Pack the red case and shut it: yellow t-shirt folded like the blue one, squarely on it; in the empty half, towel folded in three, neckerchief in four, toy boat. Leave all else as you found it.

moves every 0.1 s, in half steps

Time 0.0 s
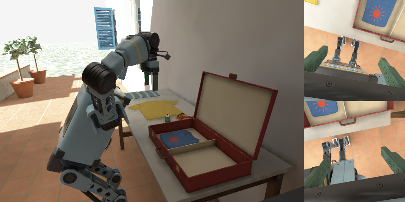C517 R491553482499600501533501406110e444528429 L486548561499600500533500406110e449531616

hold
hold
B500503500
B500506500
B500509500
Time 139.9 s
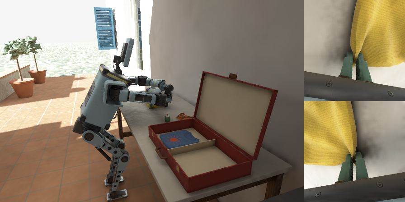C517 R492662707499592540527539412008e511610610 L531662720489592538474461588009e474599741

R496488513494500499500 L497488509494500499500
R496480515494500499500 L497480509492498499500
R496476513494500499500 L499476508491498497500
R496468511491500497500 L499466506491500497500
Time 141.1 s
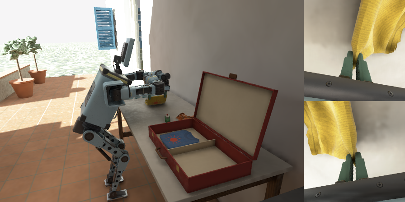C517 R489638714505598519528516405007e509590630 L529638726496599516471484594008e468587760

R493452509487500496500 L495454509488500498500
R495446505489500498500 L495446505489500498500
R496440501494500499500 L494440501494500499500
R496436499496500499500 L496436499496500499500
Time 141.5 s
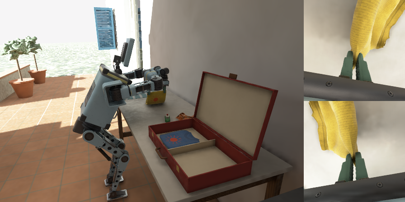C517 R488627715507599511529509405007e506582635 L527627727497600508471491595008e465583764

R493438497494500499500 L495438497494500499500e496468503
R494438499494500499500e491478509 L493438497494500499500e492466501
R494438499496500499500e485458510 L494438499494500499500e496464499
R494438499493500497500 L494438499496500499500e491456497
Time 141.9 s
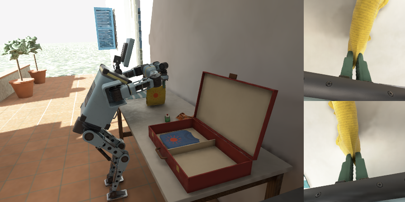C517 R487614714508599508529505404007e503575638 L526614726498600504471495596008e464576764

R494436499493500497500 L495436497495500497500e488452498
R493438497494500499500e477446510 L495438497493500497500
R497440496496500499500e478442500 L496442499494498499500e491464493
R502458489498490498500 L494458501498490500500e487464496
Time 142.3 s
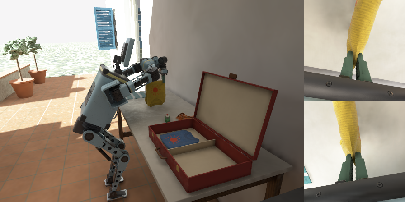C517 R486600714510599503529500404007e499563639 L525600726500600500471500596008e462567763

R505478479498482500500 L495478505500480500500e492476499
R510486474500478500500e507488470 L497486507500476500500e494488503
R512490474500476500500e506480465 L497490507498476500500e494492503
R510488474500476500500e505484471 L495488505500476500500
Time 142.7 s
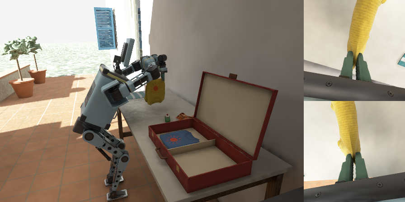C517 R487596709509599505543500410007e500559634 L524596727499600500456500590008e460563763

R508486474500476500500e509496470 L495486505500476500500
R510488476500476500500 L495488505500476500500
R513490478498476500500 L493490505500476500500
R513488478498478500500 L490488504500476500500
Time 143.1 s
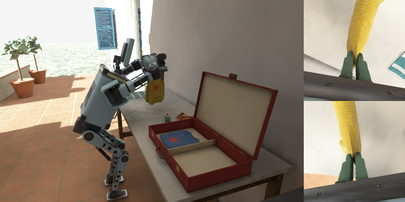C517 R490594704508599506559500419007e502559628 L523594728500600500441500581008e459562764

R512488476500478500500 L490486504500476500500
R512486476500476500500 L492486503500476500500
R515488477500476500500 L492488503500476500500
R515488479498476500500e502490473 L490488502500476500500
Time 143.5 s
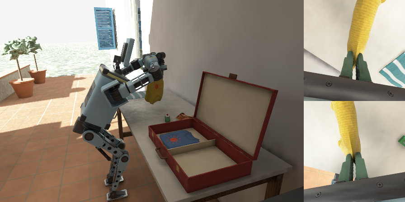C517 R492591699507599508572500431007e504560623 L521591729500600500428500569008e458560765

R515488479498476500500e497480470 L490488502500476500500
R515486479500478500500e500486472 L488488500500476500500
R517488479500478500500e504500477 L488488500500476500500
R517488481500476500500e505504481 L490486500500476500500
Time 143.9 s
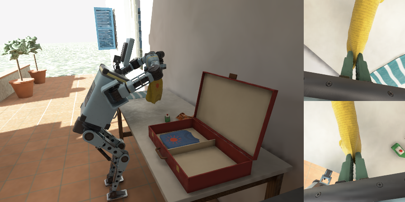C517 R496588694506599509583500444007e504558617 L518588729500600500417500555008e456558766

R515488481500476500500 L490488500500476500500
R515488481500476500500 L488488498500476500500
R518488483498476500500e499494482 L485488496500478500500
R520488485498476500500e495484479 L485488496500478500500
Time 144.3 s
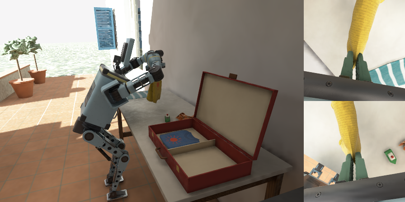C517 R499586691504599509592500460007e504558614 L516586728500600500408500540008e455557767

R518486485500478500500e497490480 L485486496500476500500
R518488485500478500500e499496484 L487486496500476500500
R519488483500476498500e502502488 L487488496498476500500
R520488485500476498500 L487488494498476500500
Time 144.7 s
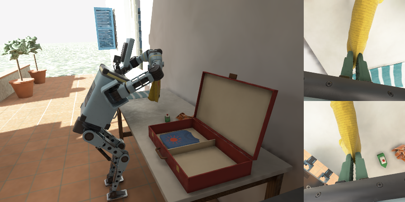C517 R503583687502599510597500476007e504557610 L513583727500600500403500524008e453555767

R518488489500476500500 L485488494500476500500e490484500
R518488489500476500500e499496492 L485486492500476500500
R518488487500478500500e494484487 L484488490500476500500
R518486487500478500500e494486489 L487488492500476500500
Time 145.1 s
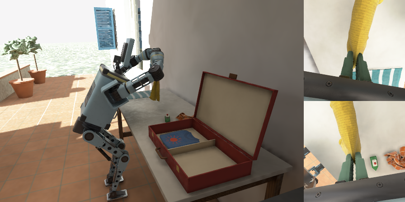C517 R507580685501599511600500494007e504556608 L510580726500600500400500506008e451551768

R518488489500476500500 L487488492500476502500
R519488491498476500500 L486488490500476502500
R519488493498478500500 L486488488500476500500
R519488493500476500500e496490499 L484488486500476500500
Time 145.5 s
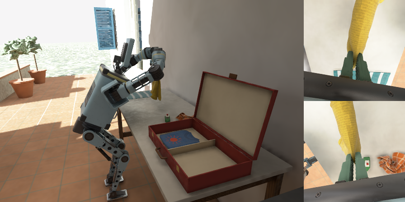C517 R511578683498599510599501511007e504556608 L507578724499600500401499488007e450549767

R519488493500476498500e491482495 L486486486500476500500
R519486491500476498500e494486499 L486486486500476500500
R517490493500478500500e498498502 L486488488500478500500
R512494496
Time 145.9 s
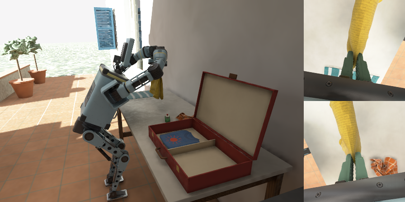C517 R515575681497599510596500529007e503554608 L504575721500600500404500471007e448547766

R504498499500496500500 L498498498498496500500
hold
hold
hold
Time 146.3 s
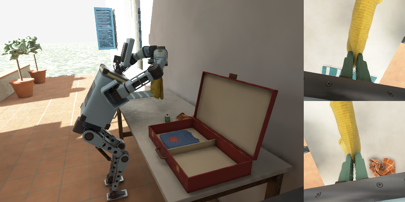C517 R516575681497599510595500530007e503554608 L503575720499600500405499470007e448547766

hold
hold
hold
hold
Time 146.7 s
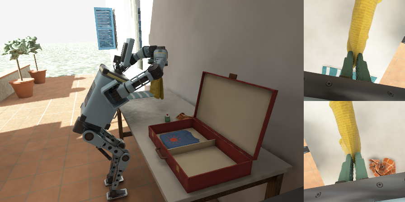C517 R516575681497599510595500530007e503554608 L503575720499600500405499470007e448547766

B500498500
B500495500
B499492500
B499490500
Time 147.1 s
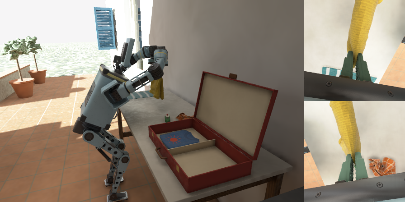C517 R516575680497599510595500530007e503554606 L504575719499600499405499470007e448547765

B499488500
B499486500
B498484500
B498482500
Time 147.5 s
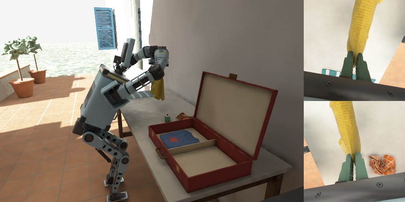C517 R518575674497599510595500530007e504554600 L505575713499600499405499470007e450547759

B498480500
B498478500
B498476500
B498474500
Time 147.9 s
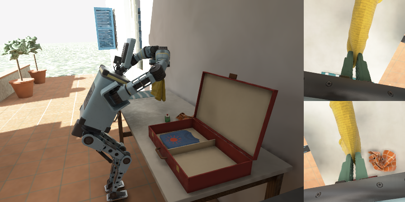C517 R519575665497599510595500530007e506554591 L507575704499600500405499470007e452547750

B498472500
B497471500
B497469500
B497468500
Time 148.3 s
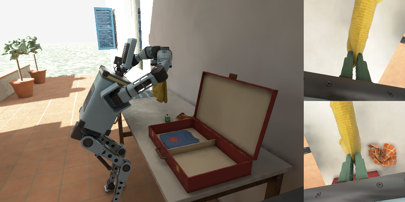C517 R522575652497599510595500530007e509554579 L509575692499600500405499470007e454547738

B497466500
B497465500
B497464500
B497463500
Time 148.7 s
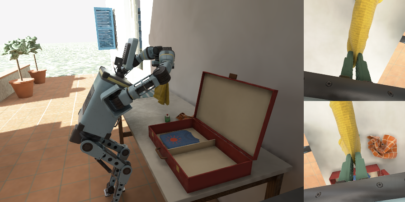C517 R525575638497599510595500530007e512554564 L512575677499600500405499470007e457547723

B497462500
B496461500
B496460500
B496460500
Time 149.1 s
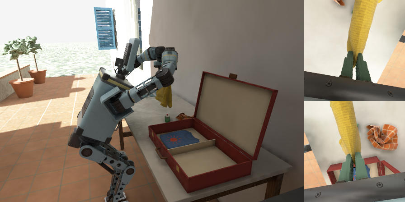C517 R528575621497599510595500530007e515554548 L516575661499600500405499470007e461547707

B496459500
B496459500
B497459500
B497459500
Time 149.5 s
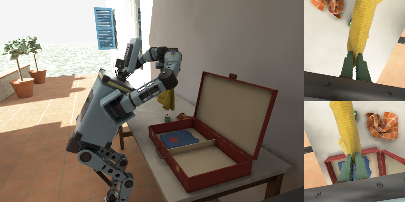C517 R532575604497599510595500530007e519554531 L519575643499600500405499470007e464547689

B496459500
B496459500
B496460499
B497460500
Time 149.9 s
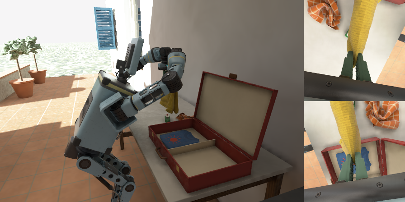C517 R536575587497599510595500530007e523554513 L523575626499600500405499470007e468547672

B497460500
B497461500
B496463500
B496464500
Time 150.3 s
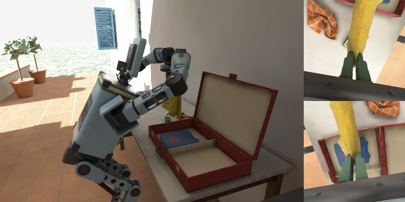C517 R539575570497599510595500530007e526554497 L527575609499600500405499470007e471547656

B497464500
B497465500
B497467500
B497468500
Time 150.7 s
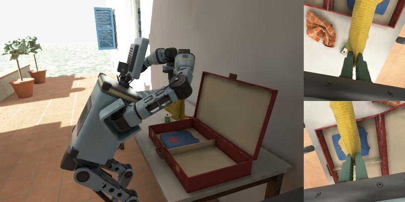C517 R542575556497599510595500530007e529554482 L530575595499600500405499470007e474547641

B497470500
B498472500
B498473500
B498475500
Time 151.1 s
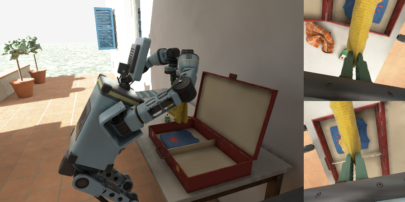C517 R545575544497599510595500530007e532554470 L532575583499600500405499470007e477547629

B498477500
B498479500
B498480500
B498483500
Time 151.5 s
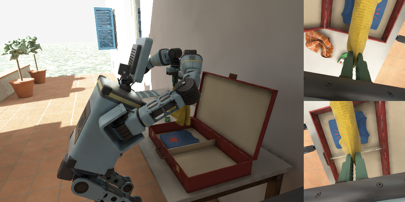C517 R547575534497599510595500530007e534554461 L534575574499600500405499470007e479547620

B499485500
B499487500
B499489500
B499492500
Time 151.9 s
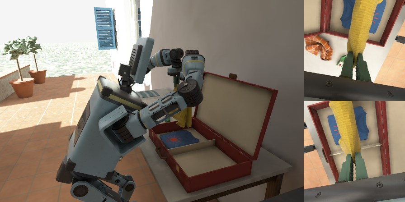C517 R548575529497599510595500530007e535554455 L535575568499600500405499470007e480547614

B499494500
hold
B500499500
hold
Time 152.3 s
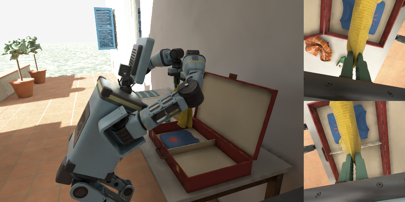C517 R548575527497599510595500530007e535554454 L536575566499600500405499470007e480547612

hold
hold
hold
hold
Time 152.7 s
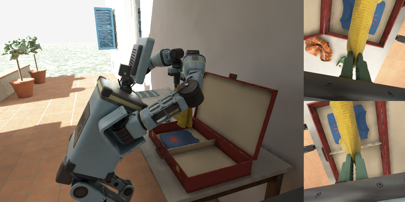C517 R548575527497599510595500530007e535554454 L536575566499600500405499470007e480547612

hold
hold
hold
hold
hold
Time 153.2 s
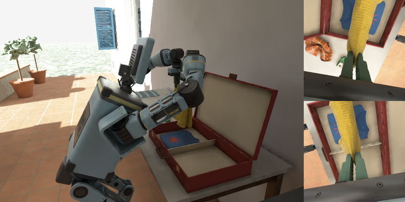C517 R548575527497599510595500530007e535554454 L536575566499600500405499470007e480547612

R512506502501500494500 L512506502501500494500
R525512502502500489500 L525512504504500489500
R531516503504500487500 L531516505506500487500
R531516503504500485500 L531516503504500485500
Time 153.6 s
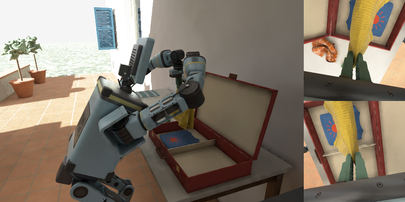C517 R553577528504599512595492530007e536555453 L541578567507600502405507470007e481547612

R531516501504500485500 L531516503504500485500
R531514503504500487500 L529514505504498485500
R531514503504500487500 L529514503506500485500
R529516503504498485500 L529514503506500485500
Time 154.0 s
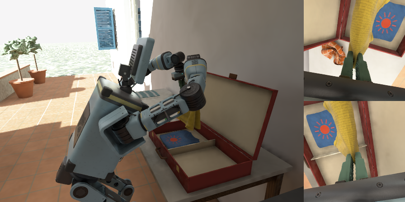C517 R560581529514598515594482530007e537557451 L547581568518598506406519470007e482549613

R525520504504498487500 L525518504504500487500
R521522505504500487500 L521522507504500487500e497504509
R521524507504500487500 L522526509504500487500e497504509
R519524507504500487500 L519526507502500489500
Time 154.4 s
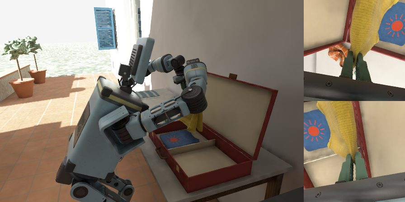C517 R564586530523596518591472530007e538559449 L552586569526596509408528471007e482550614

R519526505504500489500 L519526507502500489500
R519526505504500489500e502506489 L519524507504500487500
R521526505504500487500 L519524507504500487500
R519522507504500487500 L519524505504500487500
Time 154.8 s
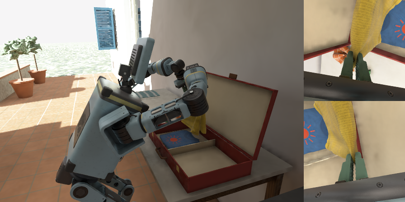C517 R569591531531593521589463528007e539561447 L556591571534593511411536472007e482553616

R519524507502500489500 L519524505504500487500
R519524505502500489500 L519524507502500489500
R511516504 L511514504501500494500
R504506501502500498500 L504504501
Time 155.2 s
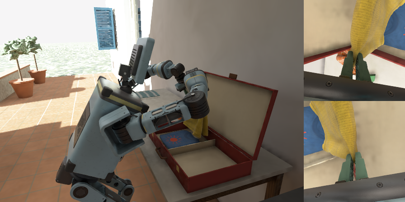C517 R572595532536590523587458528007e540564446 L559595572540591512413542473007e482555618

hold
hold
hold
hold
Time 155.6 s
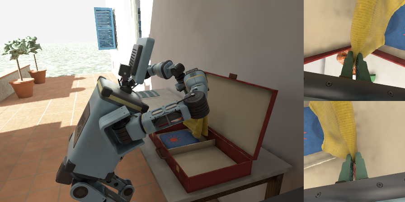C517 R572595532537590523586458527007e540564446 L559595572540591512413542473007e482555618

hold
hold
hold
hold
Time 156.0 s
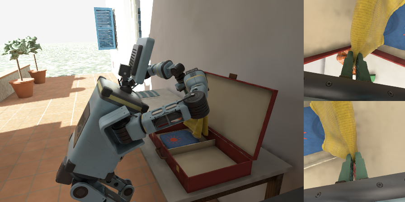C517 R572595532536590523586458528007e540564446 L559595572540591512413542473007e482555618

R502500500 L502502502
R511506502500500498500 L511506504502500498500
R521512507499500496500 L521512507
R528516510501500496500 L528516510501498496500
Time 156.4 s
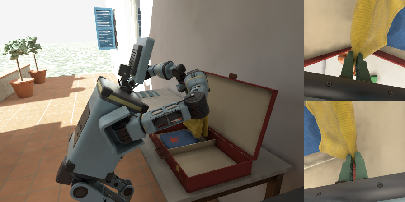C517 R575597533538590523586457528007e540565447 L562597573541590513414543473007e483556617

R528516510 L528516510e507506495
R526516508502500498500 L528514510501500496500e509504492
R526516508499500496500 L526514508
R521520507499500496500 L519522507501500496500
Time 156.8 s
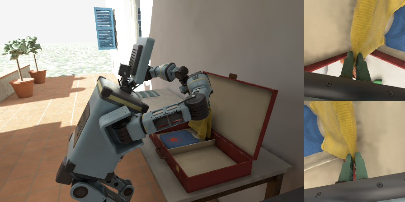C517 R580600535540589523585455527007e541567449 L568600574543589514415545473007e485558616

R515526504502500498500 L513528506
R512530502502500498500 L511528504
R511528502 L509526503500500498500
R502526500500500498500 L502526500
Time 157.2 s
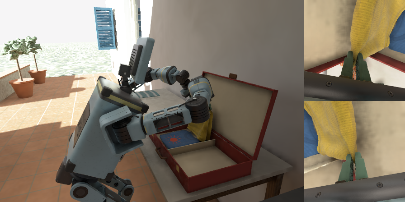C517 R583607536541588524584454527007e542571449 L570607575544588514416547473007e487561617

R491522497 L494522499
R487520496 L489520496
R487518496 L487520496
R481516495e500498488 L481518493e493498507
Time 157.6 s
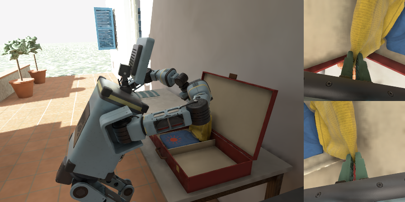C517 R580611535541588524584453527007e542573447 L568611574545588514416547473007e487563618

R472512492 L472512492e489494510
R468510489500500502500 L468508491e489494510
R470510489 L468510491500500502500
R470510491 L470510489
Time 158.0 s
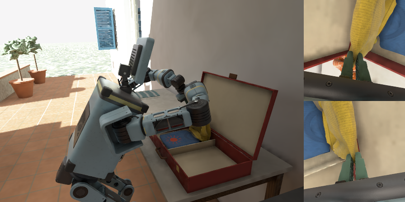C517 R574613533541588524584454527007e542573444 L561613572544589514416546473007e484562620

R468512491498500502500 L468510489498500502500
R462518488 L464516488498500502500
R457522487499500504500 L459522486499500504500
R457526485 L455528485
